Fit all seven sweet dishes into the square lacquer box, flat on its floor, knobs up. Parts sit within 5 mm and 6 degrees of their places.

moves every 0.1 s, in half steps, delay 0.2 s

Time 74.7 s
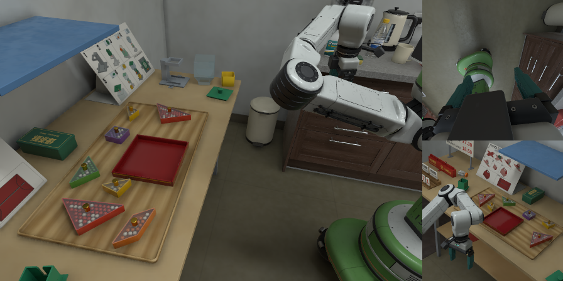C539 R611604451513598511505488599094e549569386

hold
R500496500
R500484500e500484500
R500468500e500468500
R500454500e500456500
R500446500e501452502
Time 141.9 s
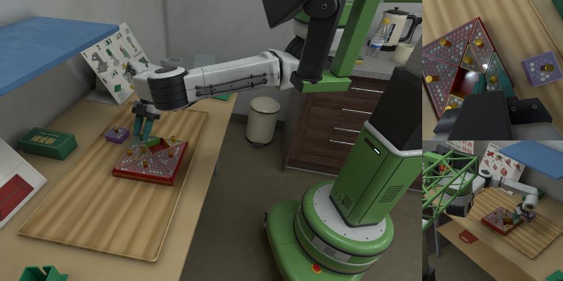C539 R436651439476585453411500546031e475575392

R458452524502526499500
R445478533502534499500
R440496539500536500500e495490524
R440502539500536500500e495492526
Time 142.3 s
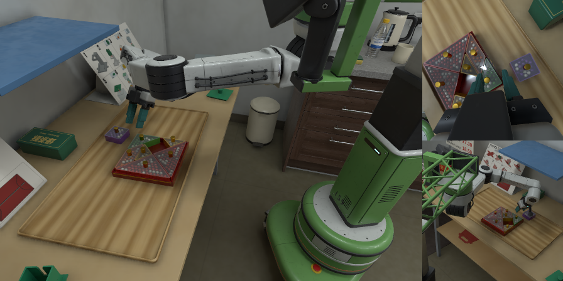C539 R428642444469586459420500560042e474569393

R443506534501534502500e495496521
R451508531503530500500
R462510526502524499500
R470514520500518500500
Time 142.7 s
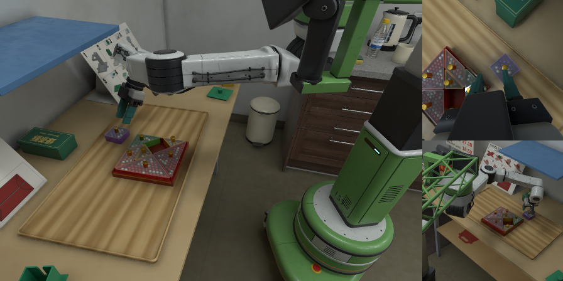C539 R416643451460586468437500578042e473569398

R481518511501512502500
R492516506501506502500
hold
R498502501
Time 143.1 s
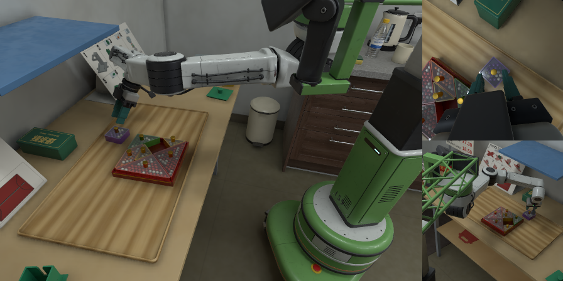C539 R412646454457586472444500583042e473571400

R499500498500500500500
R500500500
hold
hold
R496512498
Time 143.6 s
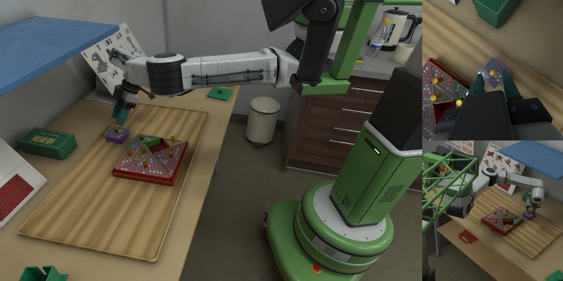C539 R412647454457586472445500583042e473571400

R491524494
R490532493
R490532493
R492528493
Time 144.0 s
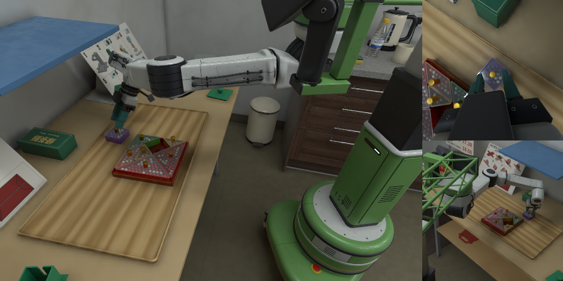C539 R410652453457586472445500583042e473574401

R492522493500500500460
R495514496500500500460
R496508498500500500460
hold
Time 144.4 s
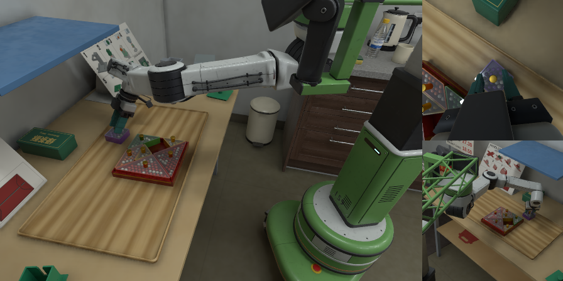C539 R408656452458586472445500583041e473578402

R500500500500502500463
hold
R500498500500500500500
hold
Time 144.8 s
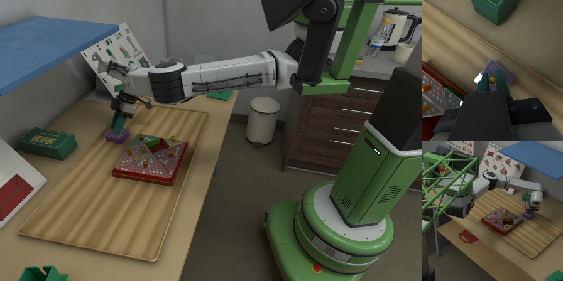C539 R408656452457586472445500584017e473578401

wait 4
R501498502
hold
hold
hold
R502478499
R502456499e497468492
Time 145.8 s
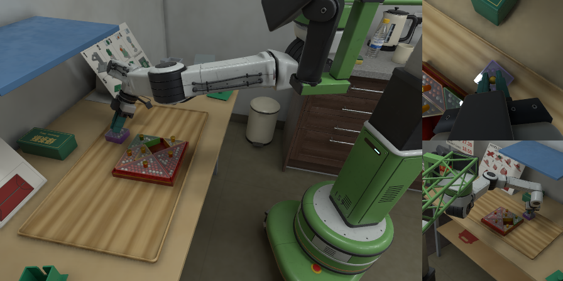C539 R408656452457586472445500583017e473578402

R503430498500502500500
R514420495500506500500
R537426483500516500500
R560442473500526500500
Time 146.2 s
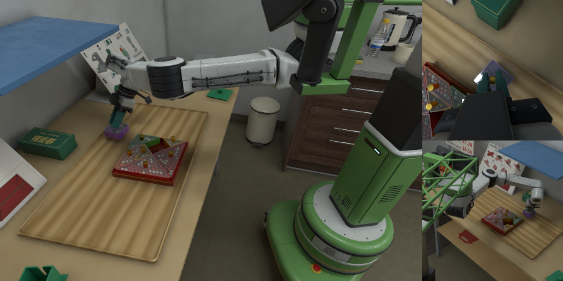C539 R409644452457586473447500585017e473570398

R575468467500532500500e522462412
R581488465499536498500e527468415
R584500463499538498500e533476416
R584502463499536498500e539486414
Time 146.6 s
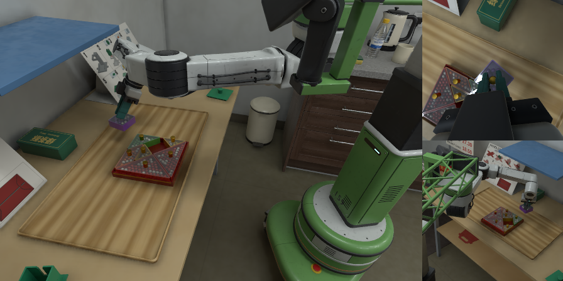C539 R422636446452586482464500593017e478562380

R584500463500536500500e542484419
R581502465500536500500e544480425
R575514470502534499500e543488434
R564522475502528499500e537502446
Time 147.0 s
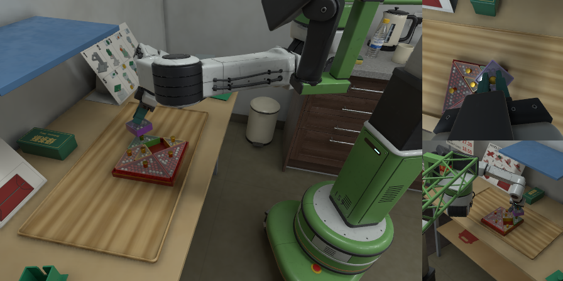C539 R439636438449586495490500599017e486558363

R544534482499518498500e520514470
R523538491499510498500
R508532497
R502520499
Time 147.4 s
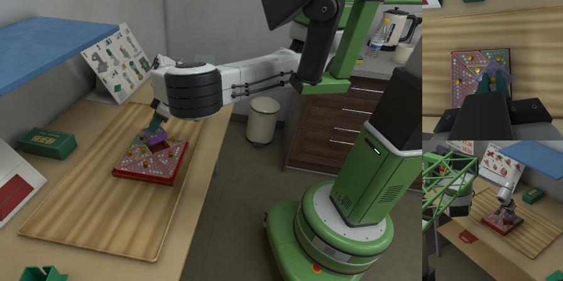C539 R451642434449586503507500600017e491560356

R500510500
hold
hold
hold
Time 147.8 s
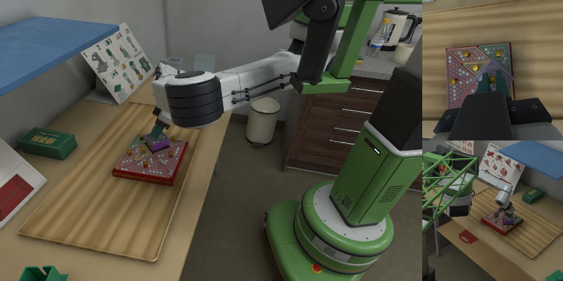C539 R451646433450586504508500600017e491563355

hold
R500502500
R502506499501500502500
R503516500
R501524502
R500530500
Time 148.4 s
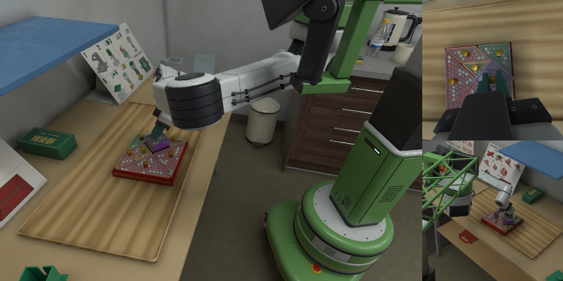C539 R451647433449586504508500600017e492564355

R500528500e496516505
R500520500
R500514500
R502510499
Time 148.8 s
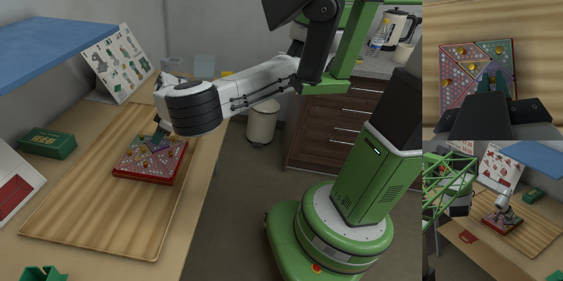C539 R451653433449586504508500600017e491568356

hold
R500502500
hold
hold
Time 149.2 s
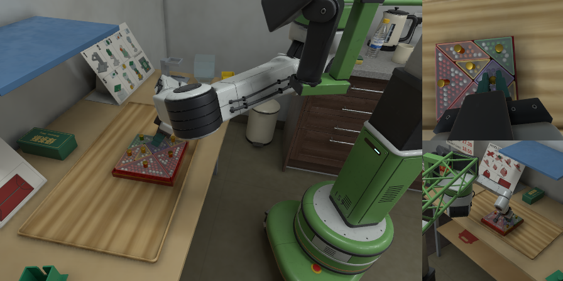C539 R451655433449586504508500600017e491570356

hold
hold
hold
hold
hold
R500500500500500500514
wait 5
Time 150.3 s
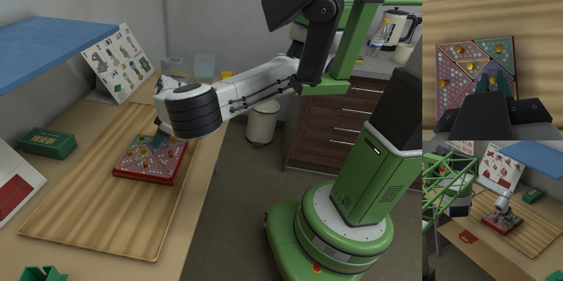C539 R451655433449586504508500600030e491570356

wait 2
R501480502
R503458500
R507436500e502452496
R514422499500500500539e507440492
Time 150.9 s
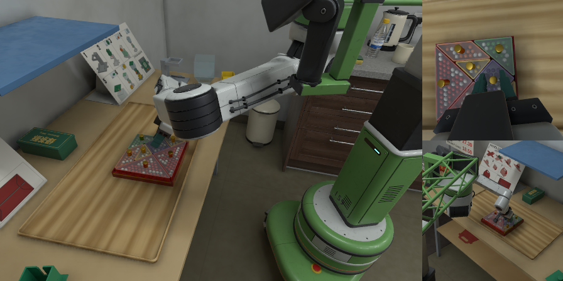C539 R451652433449586504508500600031e491567355

R520420497e511440492
R528428497e514448489
R526440498e512458496
R522452499
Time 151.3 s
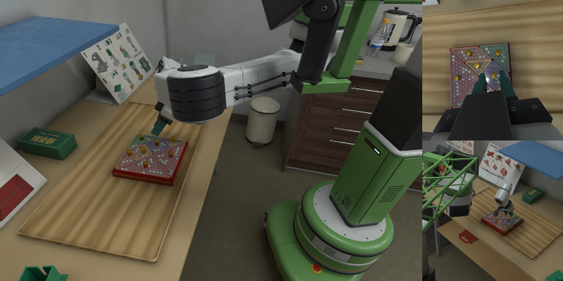C539 R455637433449586504508500600032e494555353

R513468498
R509480498
hold
hold
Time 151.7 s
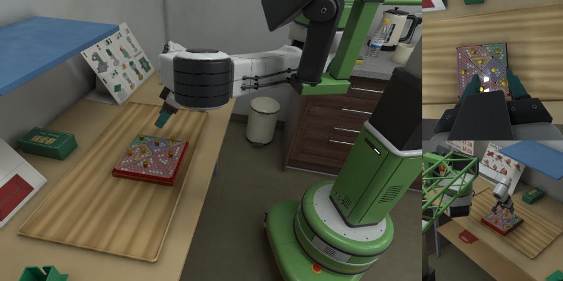C539 R458628433449586504508500600068e496550352

hold
hold
hold
hold
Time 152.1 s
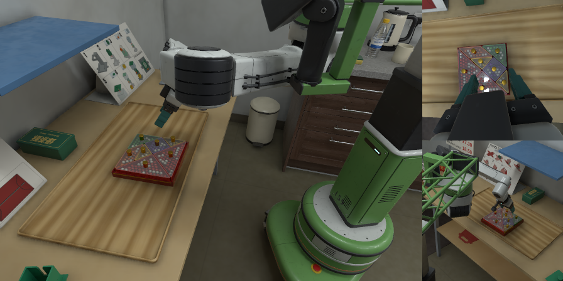C539 R459627433449586504508500600070e496550352

hold
hold
hold
hold
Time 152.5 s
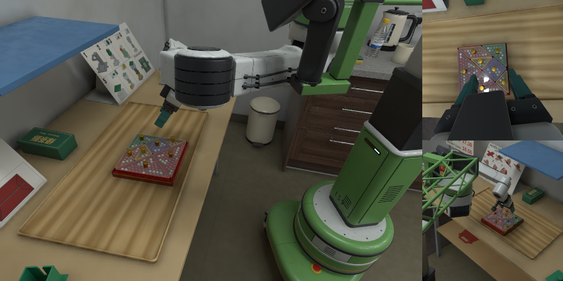C539 R459627433449586504508500600070e496550352

hold
hold
hold
hold
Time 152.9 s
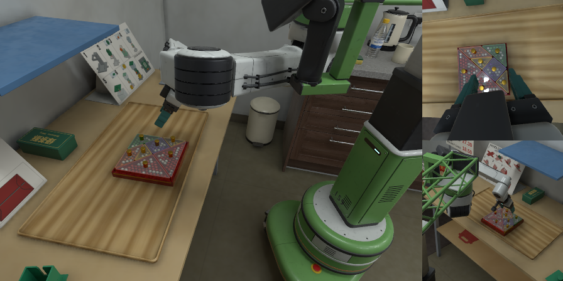C539 R459627433449586504508500600070e496550352

done
